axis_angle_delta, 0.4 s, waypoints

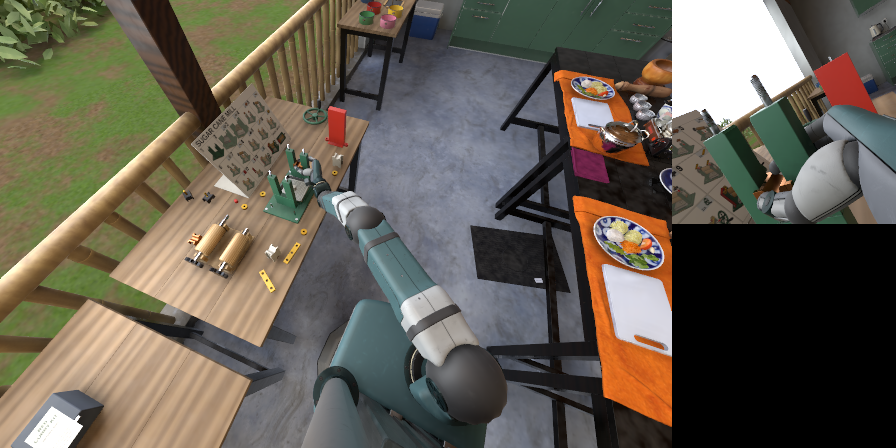R 575 661 877, 7 97 -22, 98 -3 18, 21, tips 15 28 124, 21 61 125, 4 65 125. Base. Head 26 61. Camera -1 203 1626, 44 21 -87, 44 -90 0

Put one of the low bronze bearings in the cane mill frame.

position: 0.1 -0.2 -2.0; rotation: 0.32 -0.48 0.82 0.1; gripper: 0.6; thumb: 0.0 1.7 -0.5; index: 0.0 -0.6 -0.2; middle: 0.0 -1.0 -0.4
base: 0.0 0.0 0.0
